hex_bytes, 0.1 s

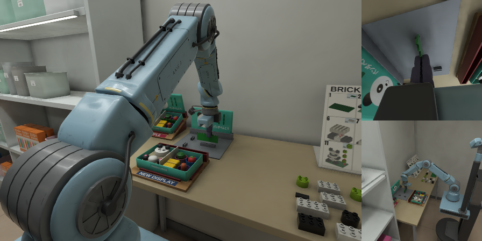R 113 301 765, 0 100 0, -47 1 -88, 2. Base. Camera 367, -1 30 95, 100 3 0

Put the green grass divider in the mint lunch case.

7F090A7AC800800800FFF800800800
